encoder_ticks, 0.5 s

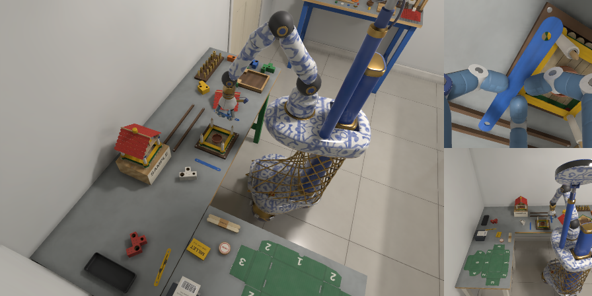R joints -12 27 -2 125 3 27 -65, 425 69 106, 1 1 -100, 29 96 1, 17, tips 0 -19 133, 13 8 132, -13 8 132. Torso joints 584. Base. Camera 296 1075 1183, 9 -59 -80, -98 -18 3
1908,2360,2024,3469,2078,2360,1308,17,0,-19,133,13,8,132,-13,8,132,584,0,0,2048

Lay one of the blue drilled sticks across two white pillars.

1879,2364,2031,3435,2068,2391,1326,3,0,-16,131,11,6,130,-12,7,130,584,0,0,2048
